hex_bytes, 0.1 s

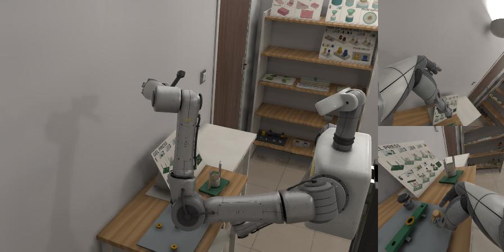R 108 1201 1483, -71 67 21, 28 0 96, 20, tips 14 25 134, 17 76 136, 7 47 80, -11 43 71. L -63 485 1257, 39 45 80, 85 16 -50, 104, tips 9 10 133, 25 -112 135, 7 -113 135, -11 -113 131. Base. Camera 1252, 1 44 90, 100 -3 0

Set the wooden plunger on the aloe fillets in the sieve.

8027FF842800800800D257FE80F80C8007D680A800800800800800800800800800800800800000800800800800800800800800800800800800800800800
